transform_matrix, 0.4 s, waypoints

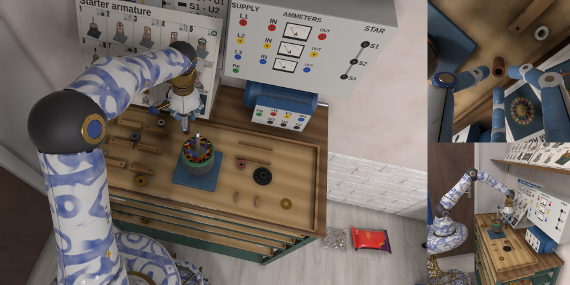R 568 2 82, -1 1 -100, 96 27 -1, 30, tips 0 -23 146, 20 12 146, -20 12 146. Base. Camera 120 -158 797, 48 7 -87, 22 -97 4
matrix: -0.268 0.963 -0.010 0.568 0.963 0.268 0.006 0.002 0.008 -0.008 -1.000 0.082; gripper: 0.030; thumb: 0.000 -0.023 0.146; index: 0.020 0.012 0.146; middle: -0.020 0.012 0.146
base: 0.000 0.000 0.000

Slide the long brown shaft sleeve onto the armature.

matrix: -0.268 0.963 -0.014 0.568 0.963 0.268 0.016 0.002 0.019 -0.009 -1.000 0.078; gripper: 0.033; thumb: 0.000 -0.025 0.147; index: 0.021 0.012 0.147; middle: -0.021 0.012 0.147
